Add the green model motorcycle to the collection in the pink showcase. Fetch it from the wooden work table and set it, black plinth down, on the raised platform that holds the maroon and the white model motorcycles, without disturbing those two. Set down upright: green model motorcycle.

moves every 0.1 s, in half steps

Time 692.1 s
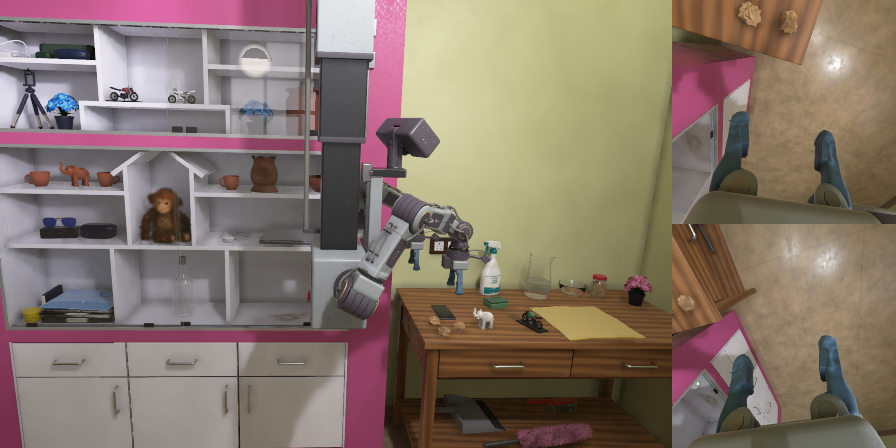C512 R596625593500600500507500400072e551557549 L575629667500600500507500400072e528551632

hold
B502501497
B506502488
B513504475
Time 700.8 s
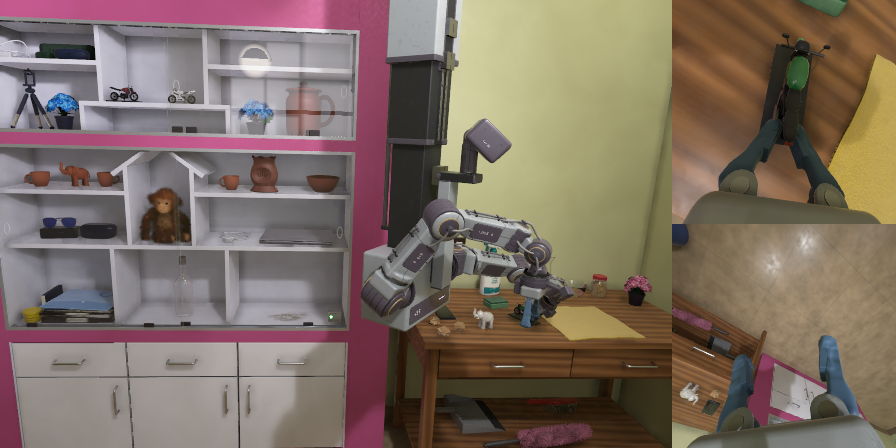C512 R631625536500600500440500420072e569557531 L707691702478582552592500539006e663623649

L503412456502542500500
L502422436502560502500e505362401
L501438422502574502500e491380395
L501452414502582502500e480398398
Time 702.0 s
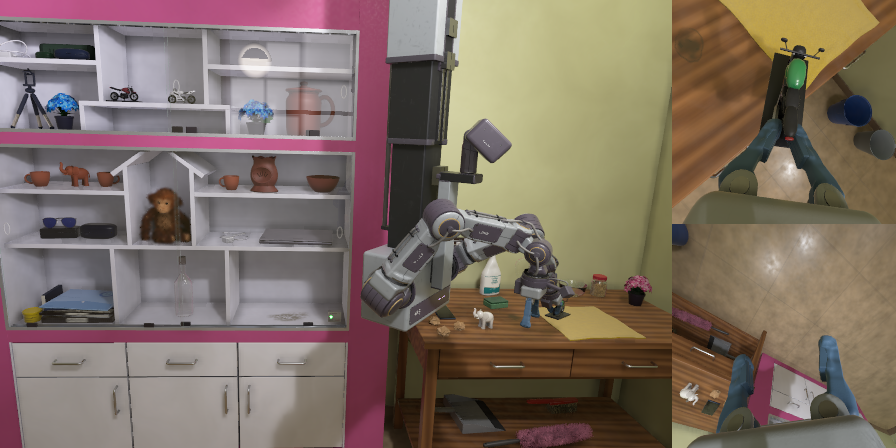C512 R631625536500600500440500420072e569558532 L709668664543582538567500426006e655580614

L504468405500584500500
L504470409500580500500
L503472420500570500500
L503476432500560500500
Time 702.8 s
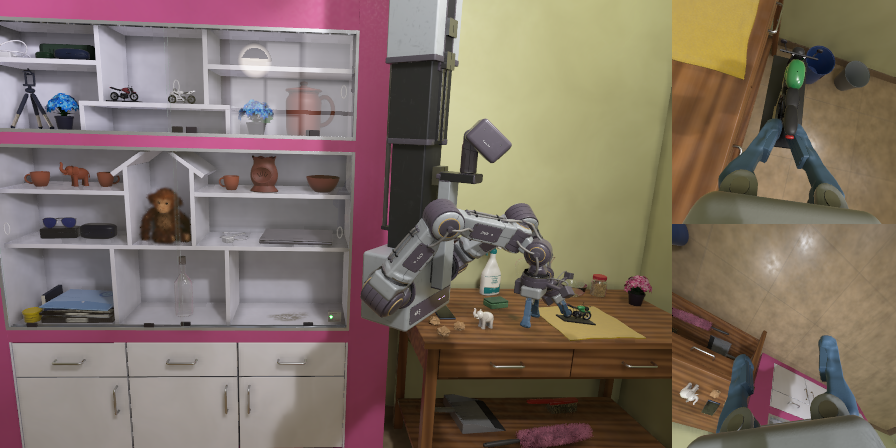C512 R631625536500600500440500420072e569557531 L710661643557582506509501400006e648571613

hold
hold
L496508517500492498500
L490516537499484496500
L483532569500472492500
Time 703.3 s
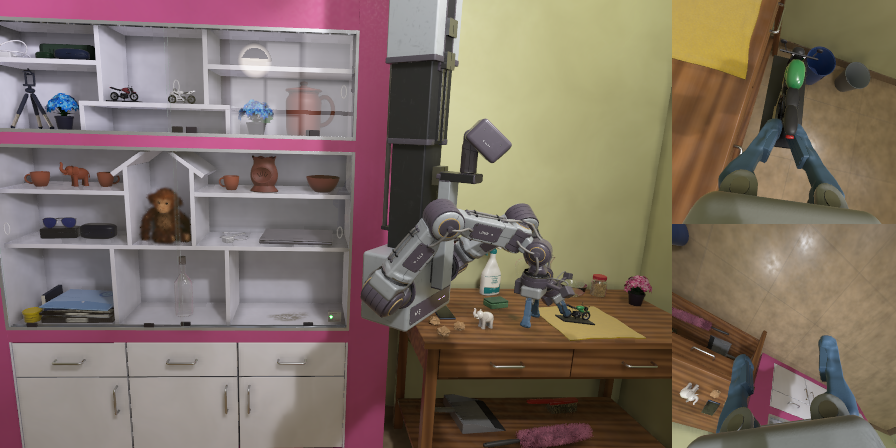C512 R631625536500600500440500420072e569557531 L710662644557582506510500401006e649572614

L476542593502462489500e533534521
L469550611502454489500e541544526
L467552618503452487500e541550530
L466554622503450487500
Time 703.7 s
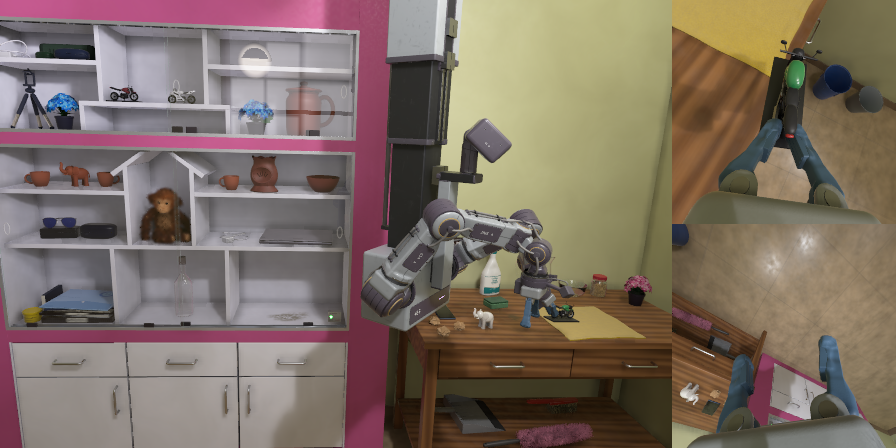C512 R631625536500600500440500420072e569557531 L706669660559578520533499406006e655578618

L463556621506450489500
L466564616506454489500
L470572607506460490500
L478580585505470493500
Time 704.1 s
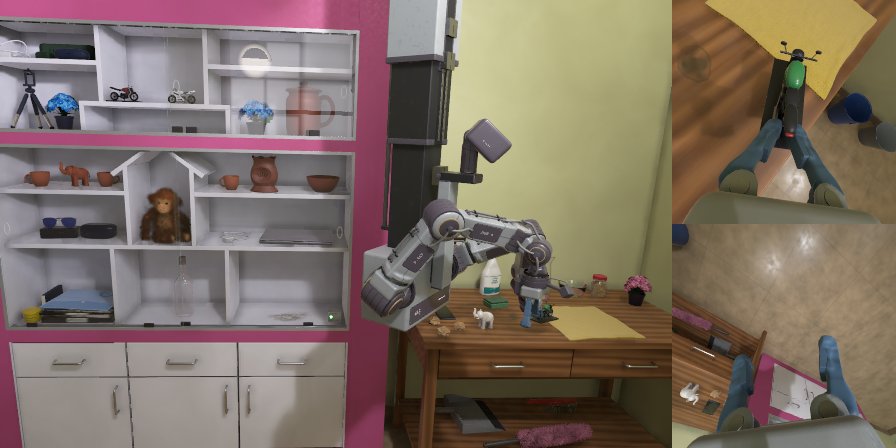C512 R631625536500600500440500420072e569557531 L701678677557574535554499416006e661588625

L484582559
L491572535
L496556519
L498534511
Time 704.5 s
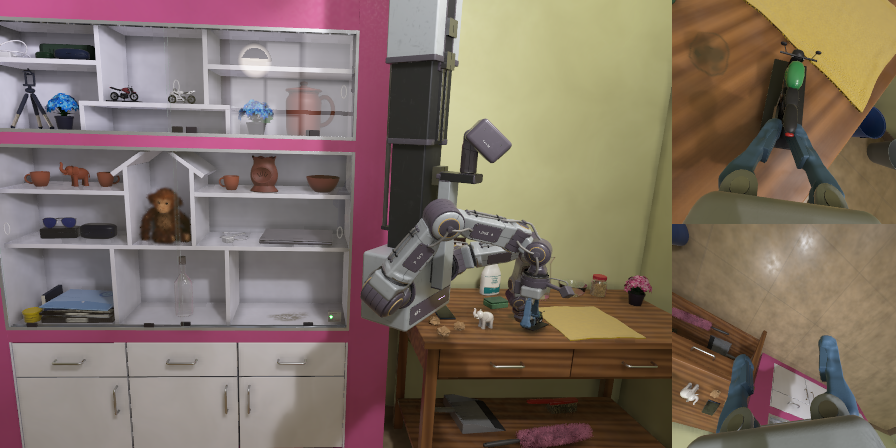C512 R631625536500600500440500420072e569557531 L698690686554573542562499422006e665599631

L499518504
hold
hold
hold
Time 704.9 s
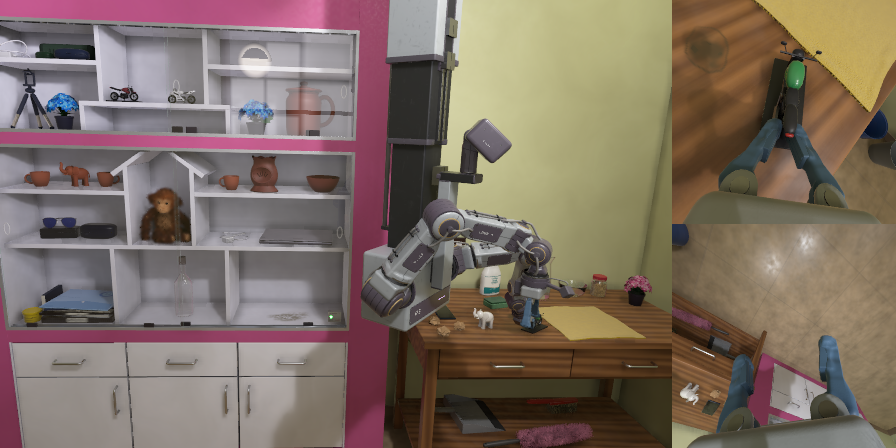C512 R631625536500600500440500420072e569557531 L698693687555572542562499422006e665601632

hold
L500502500
L500508500
L500512500
L500514500
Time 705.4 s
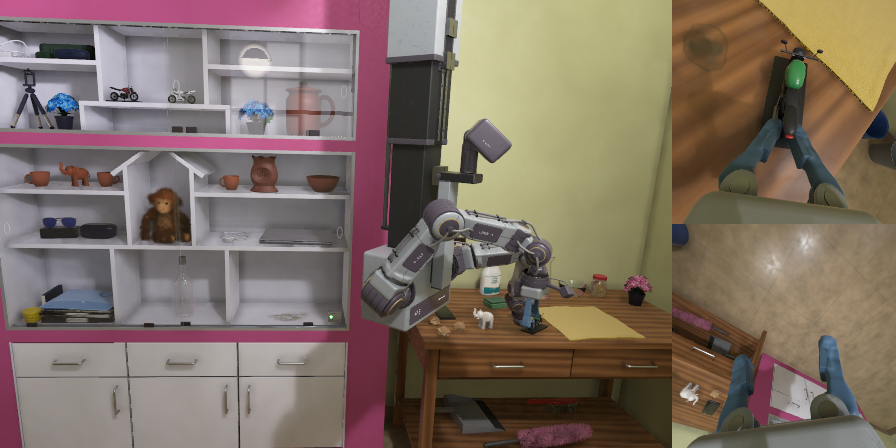C512 R631625536500600500440500420072e569557531 L698694687555572542562499422006e666601632

L500516500
L500500500
L498498500
hold
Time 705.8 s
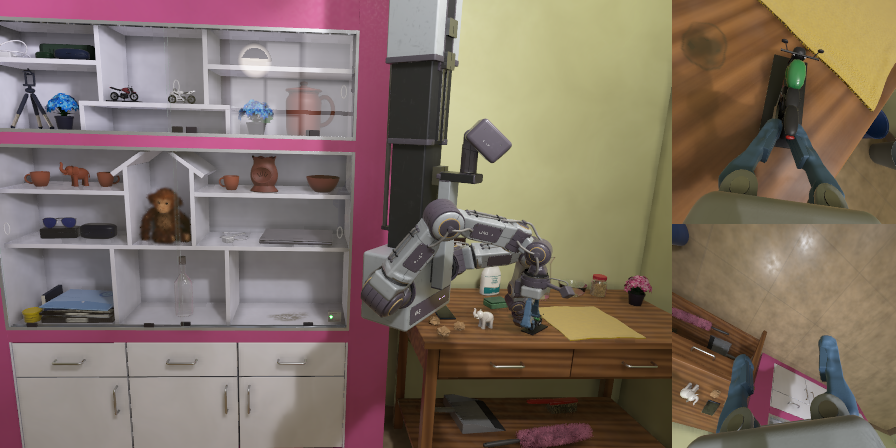C512 R631625536500600500440500420072e569557531 L698695687555572542562499422006e666602632

hold
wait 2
L500500500500500500540
L500500500500500500540
L500500500500500500540
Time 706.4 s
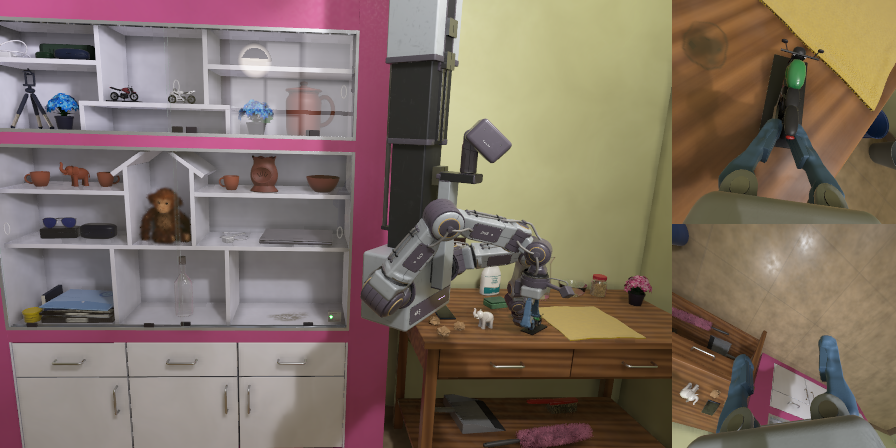C512 R631625536500600500440500420072e569557531 L698695687554573542562499422006e666602632

L500500500500500500540
L500500500500500500540
L500500500500500500534
hold
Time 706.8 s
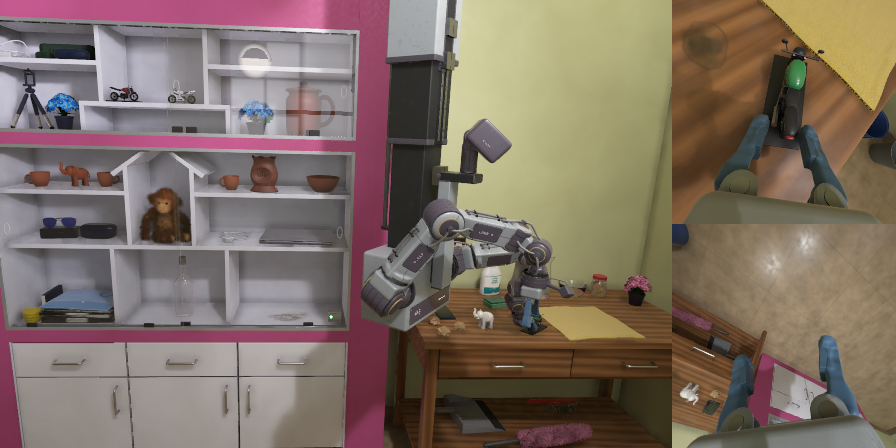C512 R631625536500600500440500420072e569557531 L698695687554573542562499422033e666602632

hold
hold
hold
hold
L508500508498498502500
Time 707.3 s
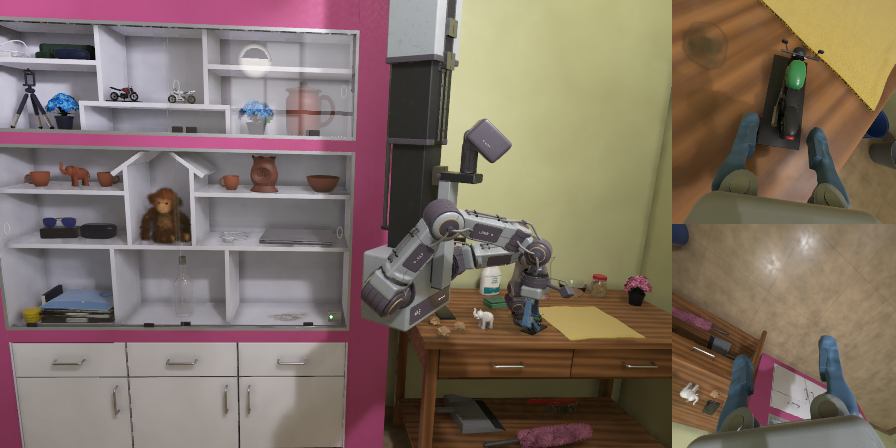C512 R631625536500600500440500420072e569557531 L698695687554573542562499422053e666602632

L518500518493496508500
L531500528491494514500
L536500533489492517500
L536500531489492517500
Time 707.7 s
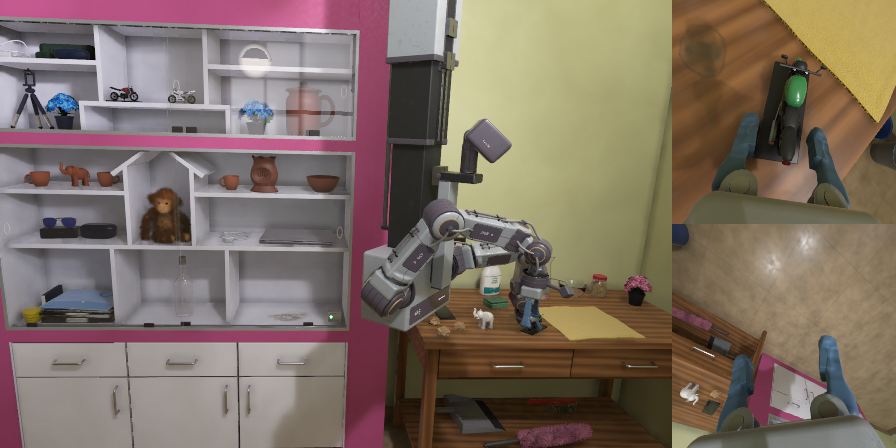C512 R631625536500600500440500420072e569557531 L702695691549577541565499424053e666602635

L530500526489492515500
L521500520
hold
L505500505
